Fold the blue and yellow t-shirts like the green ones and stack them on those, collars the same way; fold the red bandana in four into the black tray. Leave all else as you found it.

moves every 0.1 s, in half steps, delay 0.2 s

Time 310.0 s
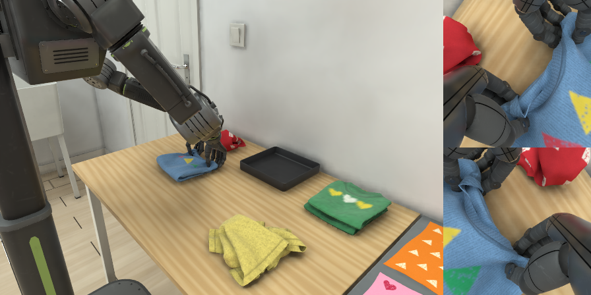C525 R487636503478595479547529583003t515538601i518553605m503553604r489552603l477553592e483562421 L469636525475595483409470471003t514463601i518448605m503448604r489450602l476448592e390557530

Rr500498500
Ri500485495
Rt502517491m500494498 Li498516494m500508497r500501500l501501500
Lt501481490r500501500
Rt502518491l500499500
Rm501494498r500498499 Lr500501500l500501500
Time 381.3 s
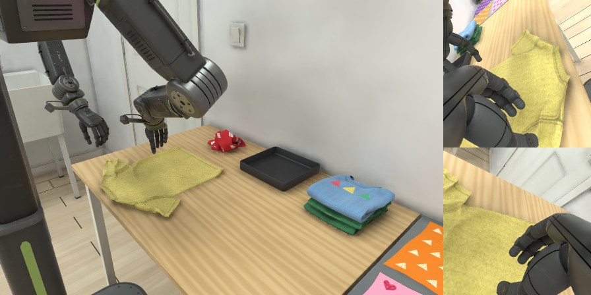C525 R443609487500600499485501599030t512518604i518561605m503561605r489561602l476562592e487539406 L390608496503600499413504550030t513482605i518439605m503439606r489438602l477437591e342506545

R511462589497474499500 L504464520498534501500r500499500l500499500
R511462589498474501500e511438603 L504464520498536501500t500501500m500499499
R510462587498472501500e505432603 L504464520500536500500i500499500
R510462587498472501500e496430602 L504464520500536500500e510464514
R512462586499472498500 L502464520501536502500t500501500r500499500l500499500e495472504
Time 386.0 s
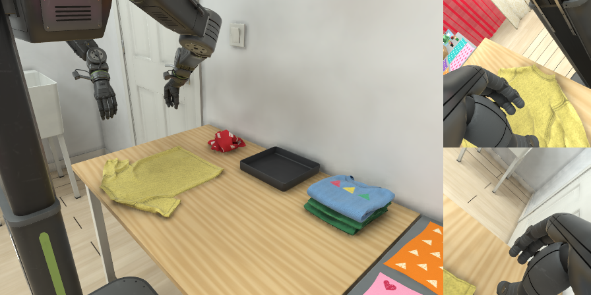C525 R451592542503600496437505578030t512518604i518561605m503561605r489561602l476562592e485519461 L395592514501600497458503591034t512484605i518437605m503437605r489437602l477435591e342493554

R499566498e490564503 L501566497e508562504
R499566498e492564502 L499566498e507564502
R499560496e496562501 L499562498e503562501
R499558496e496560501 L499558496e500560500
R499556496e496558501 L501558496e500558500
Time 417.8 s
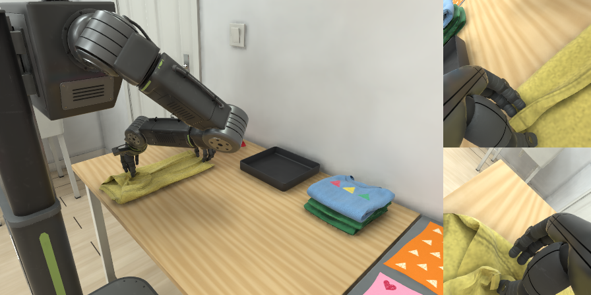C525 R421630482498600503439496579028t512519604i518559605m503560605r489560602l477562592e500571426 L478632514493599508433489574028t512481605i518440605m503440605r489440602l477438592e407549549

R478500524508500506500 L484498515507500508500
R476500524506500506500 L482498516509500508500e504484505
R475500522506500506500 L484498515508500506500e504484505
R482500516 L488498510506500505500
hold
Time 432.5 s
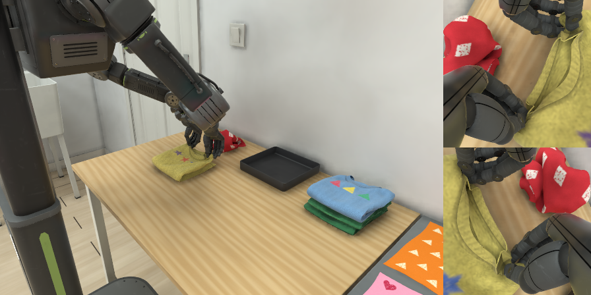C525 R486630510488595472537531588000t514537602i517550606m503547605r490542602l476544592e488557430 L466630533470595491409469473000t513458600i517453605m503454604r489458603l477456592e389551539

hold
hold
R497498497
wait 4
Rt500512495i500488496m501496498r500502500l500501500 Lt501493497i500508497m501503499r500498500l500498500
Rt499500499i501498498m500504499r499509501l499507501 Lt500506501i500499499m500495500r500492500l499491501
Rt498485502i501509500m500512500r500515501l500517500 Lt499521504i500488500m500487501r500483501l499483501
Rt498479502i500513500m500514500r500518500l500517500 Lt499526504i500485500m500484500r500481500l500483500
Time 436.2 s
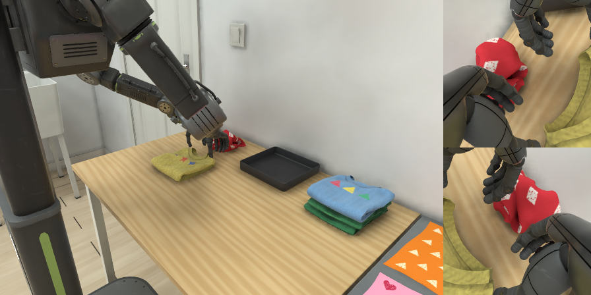C525 R491629517501600502539498592044t512511604i518568606m503568605r489568602l477570591e486561424 L474629537502600500404502472044t512489605i518432605m503432605r489432602l477430592e382555536

R502500499
R500498500
hold
hold
hold
R497490497497504505500 L499490496495494504500
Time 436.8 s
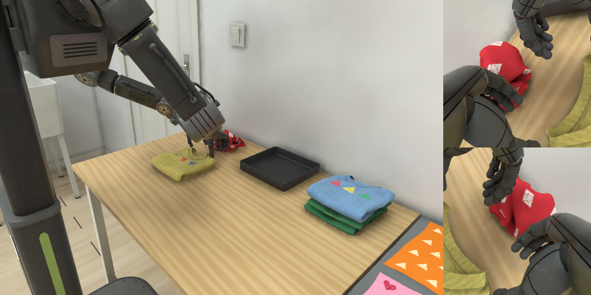C525 R492629518502600507539493592046t512510604i518568606m503568605r489569602l477571591e485561422 L475629538507600502404507472045t512489605i518432605m503432605r489431602l477430592e381556535

R496482495495510512500e514490504 L497482497487488506500
R496476493493514517500e518490503 L494476494484484509500
R493478490491514519500t500499500i500502500m500502500r500502500l500501500 L489478493482484510500t500502500i500498500m500498500r500498500l500498500e503486516
R488484487486510517500 L486484488483488514500
R483490484483504514500t500498500i500503500m500503500r500502500l500502500 L483490484486494517500t500502500
R478498482483500512500r500502500l500502500 L479498479489498518500t500502500i500498500m500498500r500498500l500499500
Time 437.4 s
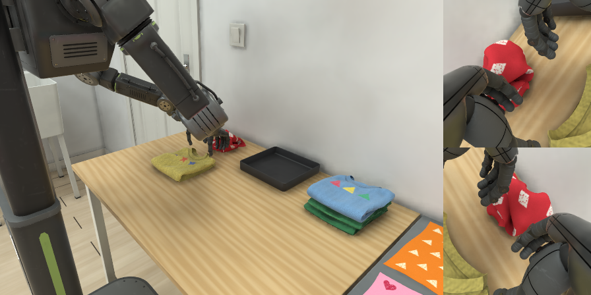C525 R491627517497600504543498590046t512510604i518568606m503568605r489569602l477571591e487560422 L474627537503600496406502466045t512489605i518432605m503432605r489431602l477430592e381555537

R475502479482498510500t500497500i500502500m500502500r500502500l500502500 L476502476491500519500t500503500i500498500m500498500r500498500l500498500
R475506479482498510500i500502500m500502500r500502500l501500501 L476508476491502519500i500498500m500498500r500498500
R477510480482498510500 L478510477493502519500
R483514484485500507500l500501500 L484514482494502514500
R488518487 L488518487
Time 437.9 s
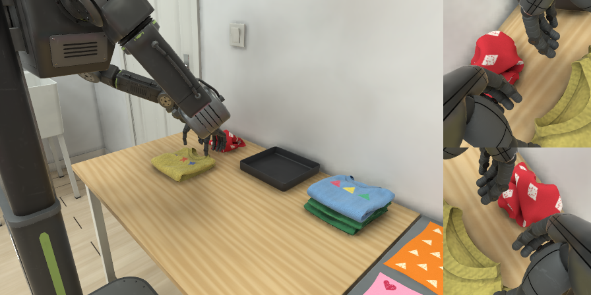C525 R487626514487599493545512588052t512507604i518572606m503572605r489572602l477574592e488559423 L470626534491599487408487463052t512493605i518428605m503428605r489428602l476425592e382553538

R491522490 L491522492
R494524494 L494524494
R494526495 L496524495
R497526497 L497524497
R497526497l500503499 L499524496
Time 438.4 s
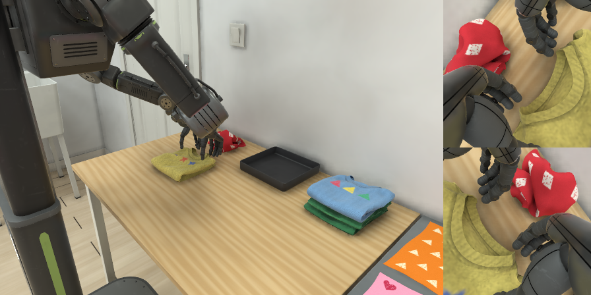C525 R485630511484598486545519587054t512506604i518573606m503573605r489573602l477573592e487560425 L467630531485598485409480464053t512494605i518428605m503428605r489428602l476426592e383554538

R499524496 L497524497
R499516496 L497518497
hold
hold
hold
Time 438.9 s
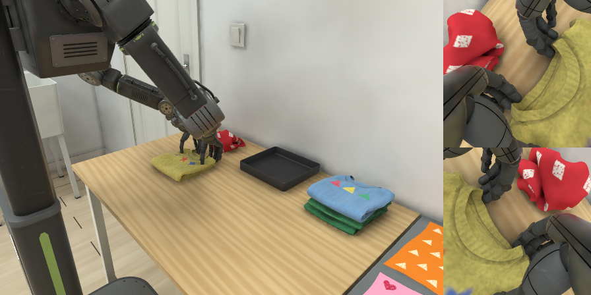C525 R484635511484598486545520587054t512506604i518573606m503573605r489573602l477574592e485561426 L467635531485598485409480464053t512494605i518428605m503428605r489428602l476426592e384555536

hold
R497500497t500502500r500496500l500497500 L497500497501500502500t501499500i500501500r500504500l500504500
R496502495499500503500t501513500i500495500m500497500r500495500l500495500 L494500495t501492500i500505500m500502500r500506500l500507500
R496502493497500503500t502524496i499489499m500494499l499496500 L494502495499500504500t501483499i499510500m500505500
R495502491t502531493i499484498m501490499r500497500l499498499 L492502496t502472495i499515499m501509499r500504500
R495500491496498501500t502527492i500484497m501488499r500494500l499497498 L492500496497500505500t502471492i499517498m501511499r500505500l500504500
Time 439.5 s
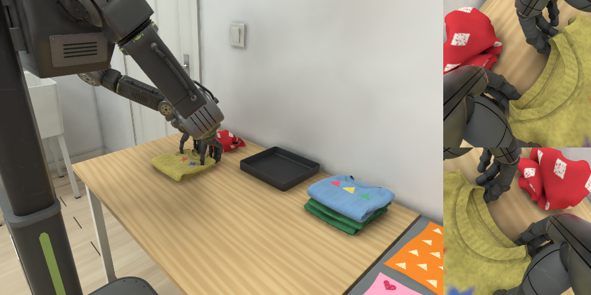C525 R484635511484598486545520587047t513512605i518570606m503572605r489569602l478568593e485561426 L466635531484598485409480464048t513490605i518431605m503428605r489432602l477431592e384556535

R496500493496498501500t502518494i500486497m500489499r500491500l499494498 L492500496t502476491i500516496m500513498r500509500l500508500
R496500493496500501500t500507498m500491499r500490500l500492499 L492500496497500505500t501489496i500511498m500510499r500510500l500510500
R498500492495500504500t500500501i500495500m500494500r500491500l500493500 L492500496t499502502i500504500r500510500l500509500
R496500493t499497502i500497500r500493500l500494500 L492500496499500504500t499507504i500502501m500503501r500507500l500507500
R498500492t499498502i500496500r500495500l500495500 L492500494499502504500m500502501r500506500l500506500
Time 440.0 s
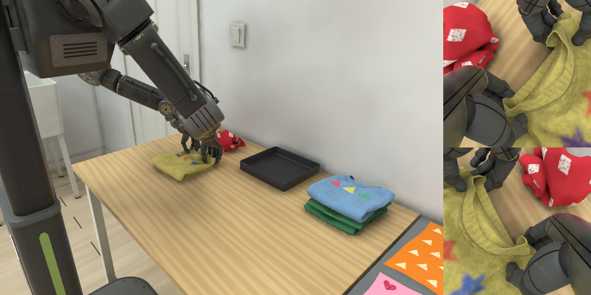C525 R483636509483597483544523587005t514538599i517555603m503557603r489559602l477560592e485561425 L465636530481597484409477465002t515461598i517448603m504444603r489442602l476441592e384555535

R495500491496500501500m500498500r500496500l500496500 L492500494t499506502r500504500
R495500491496500501500t500502500i500496499m500498500 L492500494497500505500t499502501i500502500m500502500r500504500l501504500
R495502491494500502500t501511495i500491497m500495499r500498500l500498500 L492500496t500497499i500504499m500503500
R495502491t501515493i500489496m500494498r500498500l500498500 L492502496497500505500t501493498i500505499
R495502491497498503500t501515492i500488496m500494498 L492502496t502484493i500510496m500506498r500501500l500501500
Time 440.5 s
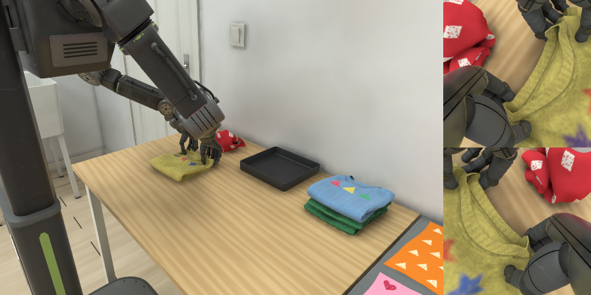C525 R482636508481596481543526586005t514536601i517553604m504554604r489552603l477554592e485561425 L463636529478596483410474465007t513468602i517450604m504447604r489450602l477449592e384555536

R495502491497498503500t501515493 L492502496499500504500t502482492i500512496m500506498r500502500l500501500
R498502492495500504500t501516493i499487496m500494499r500498499l500499500 L495500497499500504500t502483492i499512495m500506498l500502500
Ri499486496l500499500 L495500497t502483492i499513495r500502500
R499502496494500502500t501516492m500494498r500498500l500498500 L497500499497502505500t502483491m500506498r500502500l500502500
R499502498t501517491i499484495m500493498r500497500l500498500 Li499515494r500502500l500502500
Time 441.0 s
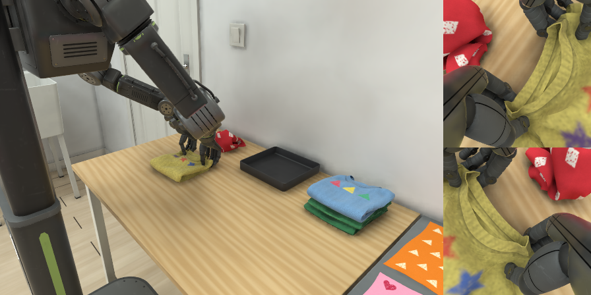C525 R482636507479595478543529586002t515538601i518554605m503552604r489551602l477552592e485561425 L462636529476595482411471466000t514463601i518451604m503451604r489453602l477451592e384555536

Rt501518491l500498500 Lt502482491
Lr500502500l500502500
Ri499484494m501493497r500498500l500498500 Li500516494m501505498
Rt501519490 Lm501506498
Ri500483494
Rm500493497 Lt502481490i500517493r500501500l500501500
Lm500506497
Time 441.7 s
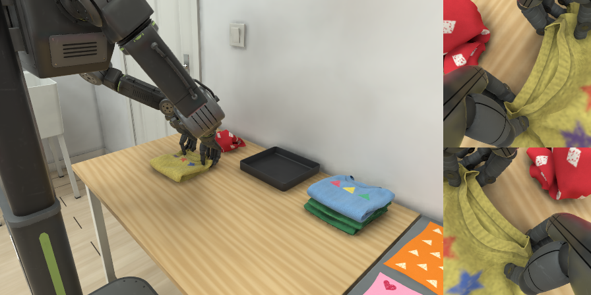C525 R482636507479595476542531585002t515537601i516553605m504551605r489548603l477548592e485560427 L462636529474595481411469467000t514462601i517451605m504453604r489456602l477454592e385555536

Rr501498499 Lm500507497
Rm500492497 Lt501481490i494515494r500501500l500501500
hold
Li494515494
Rt501520490 Li499517493
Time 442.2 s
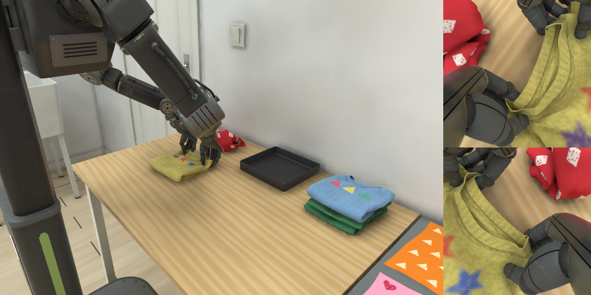C525 R482636507479595476542531585002t515537602i518553605m503550605r490547602l477548592e485560427 L462636529474595481411469467000t513461601i520452605m503454604r489457602l477455592e385555536

Rl500499500 Lr500501500l500501500
Lt505481490m501507497
R499502496i499482494r500498500
R499496496502500499500t501520489 L497494499501498497500
R498488494505500496500 L497486497505498494500i500518493
R496482493509500495500t501521489i498482493m501492497l500499500 L495480497505498490500
R496476493511502495500r500498499 L494476495505500488500
R493470490513502494500m500492497 L489470493505500488500t504480489i498518492r500501500l500501500e471492513
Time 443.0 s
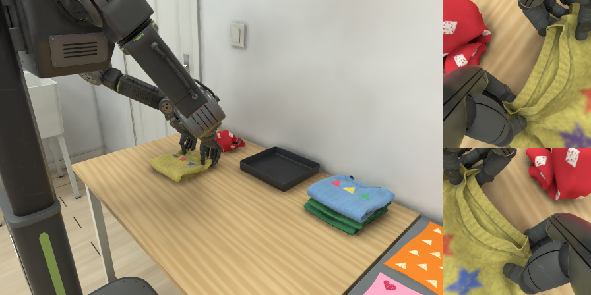C525 R482636507479595477542530585002t516537602i519553606m503550605r490547603l477547592e485560426 L462636529474595481411469466000t512461601i517451606m503453605r489458602l477457592e384555536

R490464486513502494500 L486464488506500486500e464490513
R486460483515500493500i498481493r500498500 L483458486506498486500
R484456482515500493500m501492496 L483456484506498486500
R483456480515502493500t501522488e513498460 L481454485506498486500m501508497
R483456480515502493500e511498461 L481456485506498486500
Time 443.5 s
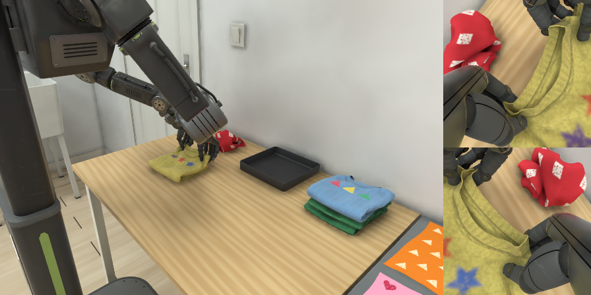C525 R481630505483597485544521587001t515537602i518553606m503549605r489546602l477546592e487561419 L461630528483598485409479465000t512461601i517451606m503454605r489459603l477458592e378554538

R486456481515502493500 L481456485506498486500
R486456481513502494500 L483458484504500486500i499519492m501508496
R490468486509500495500 L486468490503500491500
R493480490 L491480492502500493500
R496492495
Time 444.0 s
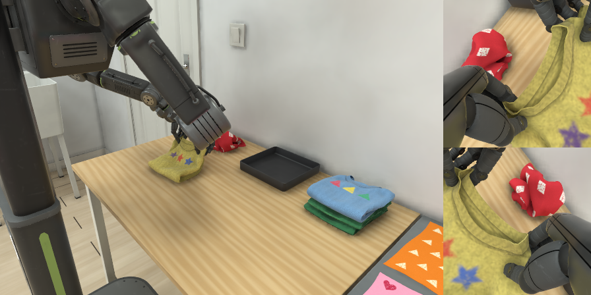C525 R478621502488599495546510588001t515537602i515553606m504549605r489545603l477546592e488561411 L457621525493599489408490463000t512461601i518452606m503454605r489459603l477458592e369552539

hold
hold
hold
hold
R505512503498500501500 L503512503499500504500
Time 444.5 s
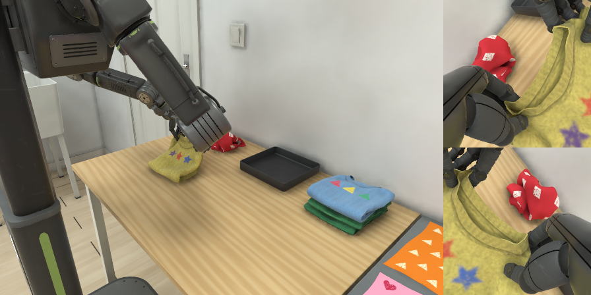C525 R477619501489599497546508589001t515537602i515553606m504549605r489545603l477546592e488561409 L457619525496599490407493463000t513461602i520452606m504454605r489459603l477458592e367552540

R509524510495500504500 L511526507498500507500
R515536514491500505500 L516536512495502510500
R515538516489500505500 L517538514495502512500
R515538516489500505500 L517538514495502512500
R513536515489500505500 L515536514495500512500
R512532513491500505500i501481492 L514534510497500509500
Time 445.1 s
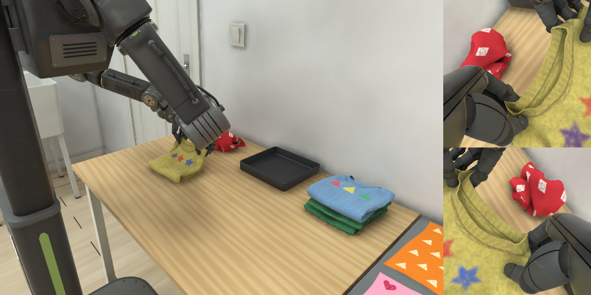C525 R479624503487599493545512588001t515537602i515553606m504549605r489545603l477546592e488561413 L459624526492599488408488464000t513461602i520452606m504454605r489459603l477458592e371553539

R512530511491498505500 L513530509497500509500
R509526510493498504500 L511526507498500507500
R507524508493500504500 L508524506498502507500
R506522506492500502500 L508522506498502507500
R506520506492500502500 L508520504496502508500
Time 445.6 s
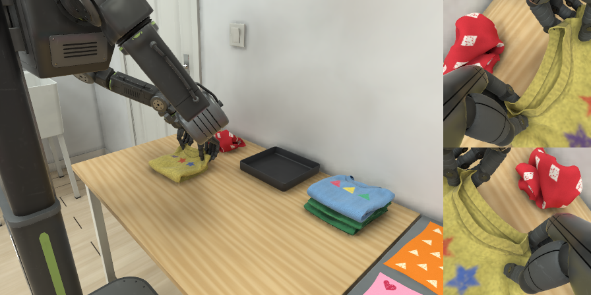C525 R481630506483598486544520588001t515537602i515553606m504549605r489545603l477546592e487561419 L461630528484598485409480464000t513461602i520452606m504454605r489459603l477458592e378554538

R503514503 L505514503497500505500
R503508501
hold
hold
hold
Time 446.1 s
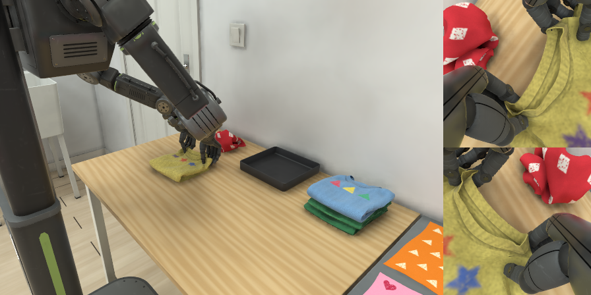C525 R482634507482597482543524587001t515537602i515553606m504549605r489545603l477546592e486561423 L463634529480597483409476465000t513461602i520452606m504454605r489459603l477458592e382554537

Lt503480489i497517492
Lt501491496i497508496m500499498r500492501l498493502
Lt500515503i499489500m499484501r499481502l498479502
Lt501532503i501478499m500474500r498470500l499472500
Lt501536503i500475499m500476500r500478499
Li500482499m500482499r502488498l501487498
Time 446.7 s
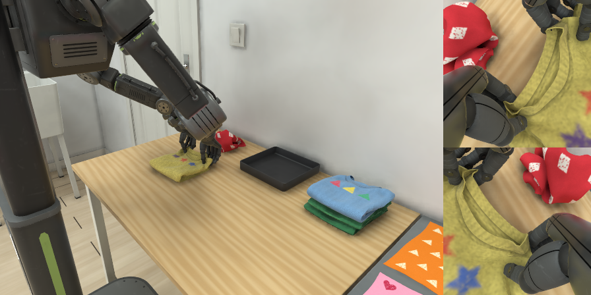C525 R482634507482597482543525587001t515537602i515553606m504549605r489545603l477546592e486561424 L463634529480597483409476465000t512461601i517451606m504452605r489456603l476454593e382554537

Lt500511500i500493500m500494500r502493499l502492498
Lt500502500m500499500
hold
hold
hold
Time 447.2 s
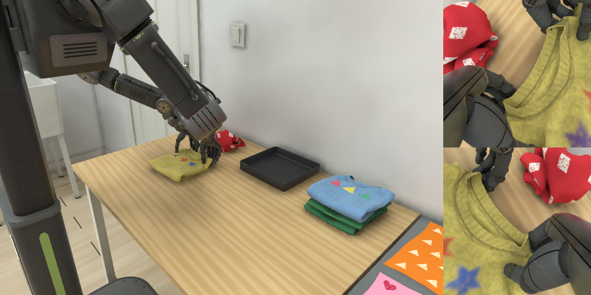C525 R482634507482597482543524587001t515537602i515553606m504549605r489545603l477546592e486561424 L463634529480597483409476465057t513496605i518426605m503425605r490428602l476425592e382554537

L504498501501500497500
L507496502503500495500
L509496503504500492500
L509496503504500492500
L511496503504498492500
L511496501503498491500
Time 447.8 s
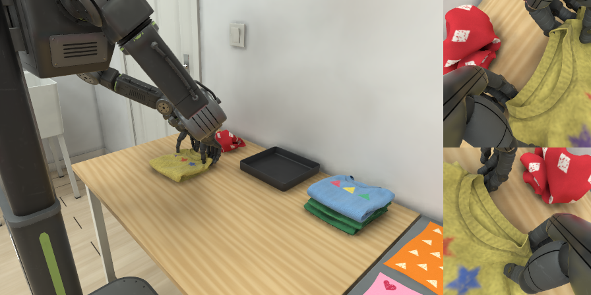C525 R482634507482597482543524587001t515537602i515553606m504549605r489545603l477546592e486561424 L464634530483597484409478465056t513495605i518426606m503426605r490426602l477425591e382555537

L511494501503498491500
L511494503503500491500
L509492503
L509492503
L509490501
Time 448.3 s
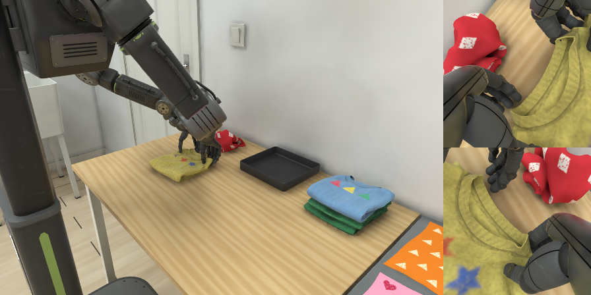C525 R482634507482597482543524587001t515537602i515553606m504549605r489545603l477546592e486561424 L466633531488598486408484464056t513495605i518426606m503426605r490426602l477425591e381555536

L509490501502500499500
L509490501
L507490502
L507490502
L506490500
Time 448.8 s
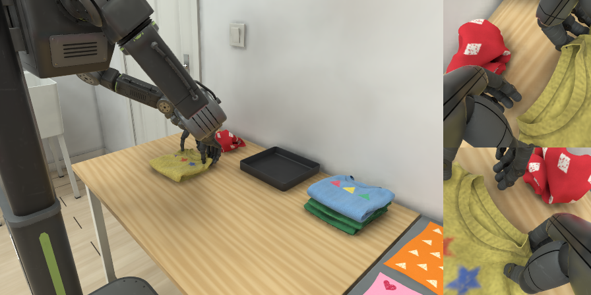C525 R482634507482597482543524587001t515537602i515553606m504549605r489545603l477546592e486561424 L468632532489599487408485464056t513495605i518426606m503426605r490426602l477425591e382555536

L508490500
L506490500
L504492501
hold
hold
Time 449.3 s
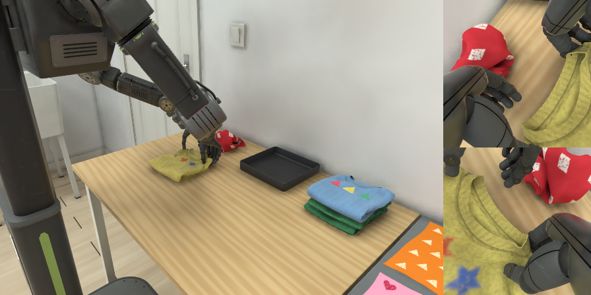C525 R482634507482597482543524587001t515537602i515553606m504549605r489545603l477546592e486561424 L470630532489599487408485464056t513495605i518426606m503426605r490426602l477425591e383555537

hold
L496498495499500503500
L491498490496500508500
L488498487495500510500
L485498486495502512500e507492508
L486500488495502512500e509492508
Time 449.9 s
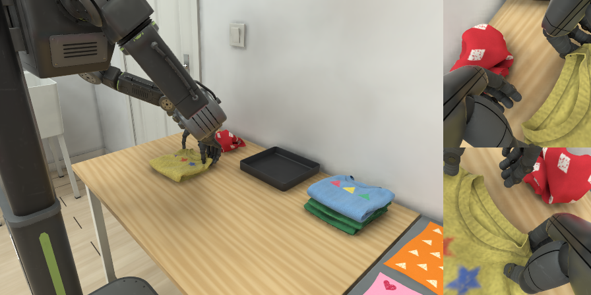C525 R482634507482597482543524587001t515537602i515553606m504549605r489545603l477546592e486561424 L469630532488598487408484464056t513495605i518426606m503426605r490426602l477425591e384554537

L486502488495502512500e508494506
L486508490e506498500
L489512491
L491516492
L493520492
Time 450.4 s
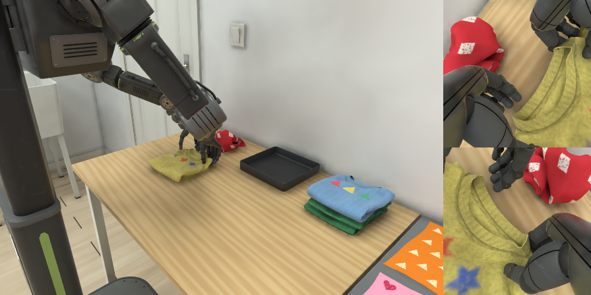C525 R482634507482597482543525587001t515537602i515553606m504549605r489545603l477546592e486561424 L466630529480597484409476465056t513495605i518426606m503426605r490426602l477425591e385553538

L493520492
L494520494
L494514495
L497508497
hold
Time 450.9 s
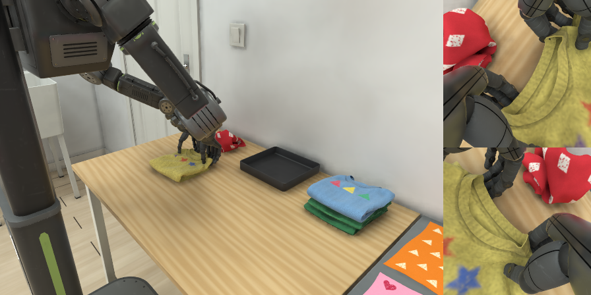C525 R482634507482597482543524587001t515537602i515553606m504549605r489545603l477546592e486561424 L465634528480597483409475466056t513495605i518426606m503426605r490426602l477425591e385554536

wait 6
L497500497499500503500t500498500i500502500m500502501r500502500l500502500
L495502497t500496500i500501500m500501500r500505500l500505500
L494502495497500505500t500487499i500505500m500504500
L492502496t501478497i500511499m500507499r500504500l500504500
L492502496498500507500t502473494i500515498m500509499r500504500l500503500
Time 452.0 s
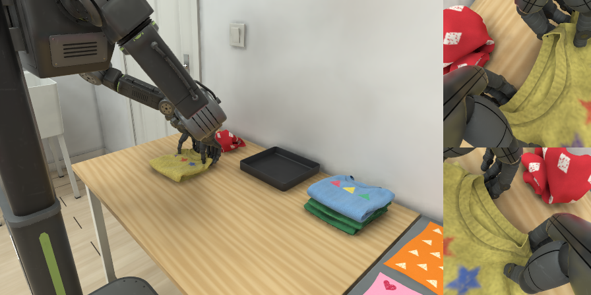C525 R482634507482597482543524587001t515537602i515553606m504549605r489545603l477546592e486561424 L465635528479596483410475466053t513493605i518428606m503427605r490429602l477428592e385555536

L492502496t502477494i499515498m500511499r500507500l500506500
L492500496498500507500t501484495i499512498m500511499r500510500l500509500
L492500496t500495499m500509499r500510500l500510500
L492500496497500505500t499502502i500504500m500506500r500509500l500509500
L492500496497500505500t499505503i501501501r500506500l500507500
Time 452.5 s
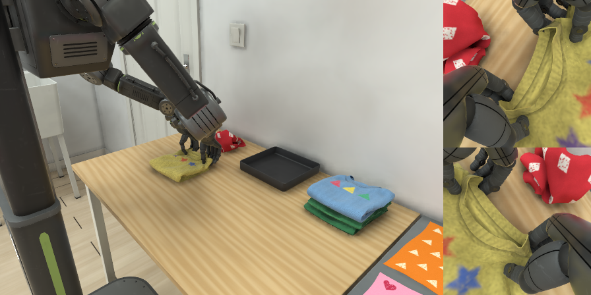C525 R482634507482597482543524587001t515537602i515553606m504549605r489545603l477546592e486561424 L463635527476595482411471466006t515462599i517446604m503441604r490439603l477437592e385555536

L492500496497500505500t499506503m500502501r500505500l500505500
L494500495497502505500t499503502i500501500m500502501r500504500l500504500
L494502495498502507500t500502501l500503500
L492502496t500499500i500502500m500503500r500503500l500503500
L492502496498500507500t501492498i500506499m500504499
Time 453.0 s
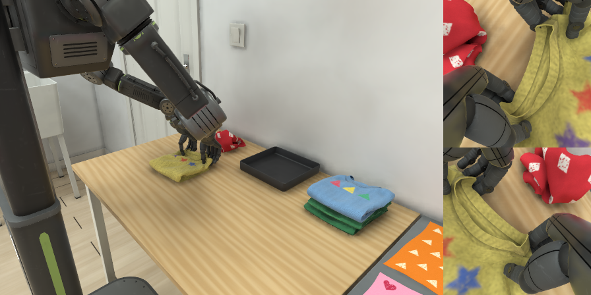C525 R482634507482597482543524587001t515537602i515553606m504549605r489545603l477546592e486561424 L462636527472594480412467467009t513468602i517447604m503446605r490448603l477447592e386554536

L492502496t501488496i500508498m500505499
L492502496497500505500t501483492i500511496m500506498r500502500l500502500
L492502496497500505500t502483492i499511496m500506498r500503500l500502500
L495500497497500505500i499512496l500502500
L495500497497500505500m501506498
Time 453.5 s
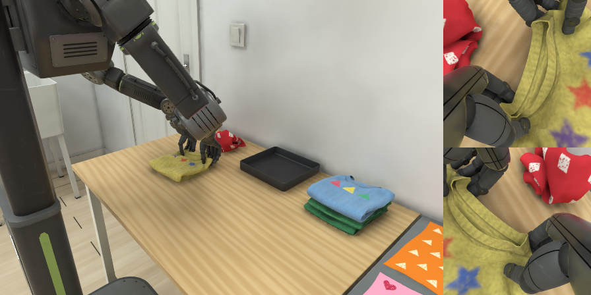C525 R482634507482597482543524587001t515537602i515553606m504549605r489545603l477546592e486561424 L461636526469593479413463468002t514464602i518449604m503450604r490451603l477450592e387554536

L497500499498500507500t502483492i500513496l500502500
Lm501506498r500501499
Lm500506498
Lt501482491i499514495m500507498r500502500l500501500
hold
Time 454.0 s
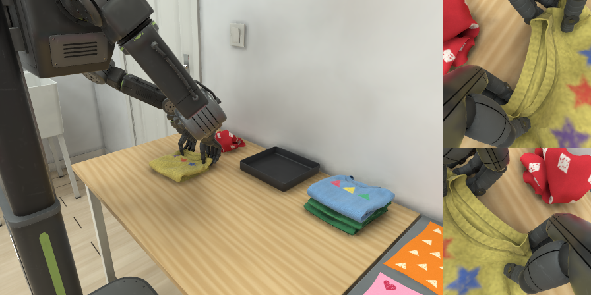C525 R482634507482597482543524587001t515537602i515553606m504549605r489545603l477546592e486561424 L460636526465591478414460468001t514464602i518449605m504451604r490454602l477452592e388554536

Ll500501500
hold
Lt501481491i499514495
Ll500501500
Lm500507497r500501500
R499498498 Li499515494
R497494497502500499500 L497492499503500495500t502480490m500508497
R496490495504500499500 L497484497503500491500
R496486493505500496500 L495476497506500486500
R493482492505502496500 L495472497507498483500r500501500l500501500
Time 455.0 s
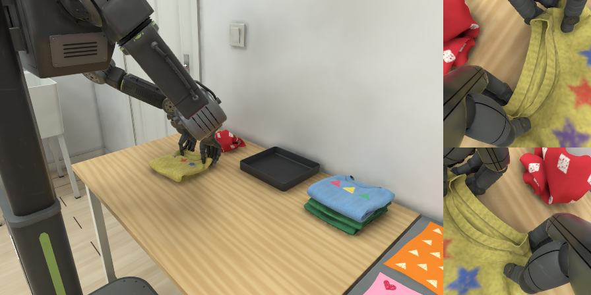C525 R482634507482597482543524587001t515537602i515553606m504549605r489545603l477546592e486561423 L460636526466591478414460468001t514464602i517450605m503452605r490456603l477454592e388554536

R490474488507502496500 L494466494507498481500
R487468485509502495500 L489462491507498481500
R485462484511500495500 L486458490509498481500
R484458482511500495500 L486456488509498481500
R482458483511500495500e512498465 L486456488509498481500e457490511
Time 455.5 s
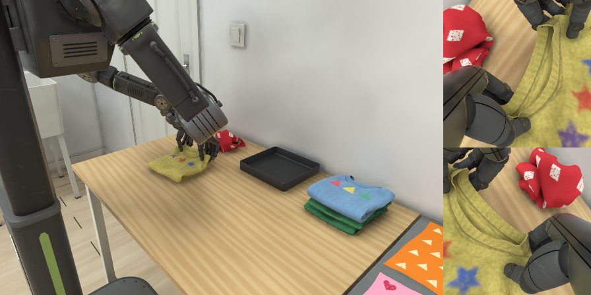C525 R481629506484598487545519588001t515537602i515553606m504549605r489545603l477546592e487561419 L460630526477596482410472466001t514464602i517450605m503452605r489457603l476455592e381553538

R484456482511502495500 L484456488507498481500
R483458480511502495500 L484456488507500481500
R484460482511502496500 L486458490507498483500
R487470485 L489468493
R493482492506500498500 L494482494504500492500
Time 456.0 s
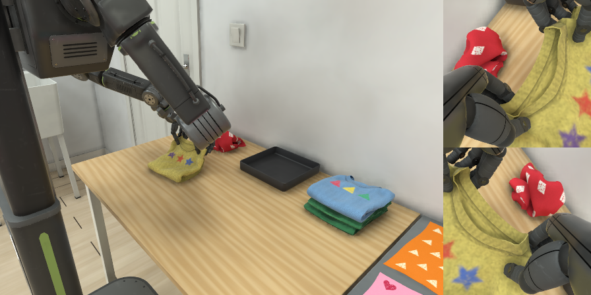C525 R478621503488599494546510588001t515537602i515553606m504549605r489545603l477546592e488561412 L457621524490599487408486463001t514464602i517449605m503452605r489457603l476455592e371552540

hold
hold
hold
hold
R496484493505500496500 L494484495502498493500
